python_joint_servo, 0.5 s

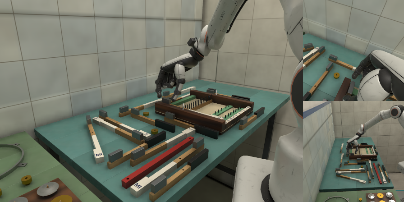R joints 64 38 87 37 60 -88, 489 -484 85, 11 33 -94, 95 -32 0, 33, tips 22 29 177, 22 104 178, 9 62 104, -14 56 90, -30 55 81. Torso joints 486. Base. Camera 188 339 350, 39 -86 -31, -91 -41 -1
arm.servo_j([1.114, 0.671, 1.524, 0.639, 1.055, -1.538])
arm.gripper.move(0.033)
arm.move_thumb(0.022, 0.029, 0.177)
arm.move_index(0.022, 0.104, 0.178)
arm.move_middle(0.009, 0.062, 0.104)
arm.move_ring(-0.014, 0.056, 0.090)
arm.move_little(-0.030, 0.055, 0.081)
torso.move(0.486)
base.move(0.000, 0.000, 0.000)

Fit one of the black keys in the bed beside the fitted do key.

arm.servo_j([1.046, 0.538, 1.677, 0.521, 1.240, -1.772])
arm.move_thumb(0.022, 0.030, 0.177)
arm.move_middle(0.009, 0.061, 0.105)
arm.move_ring(-0.015, 0.057, 0.094)
arm.move_little(-0.030, 0.055, 0.084)
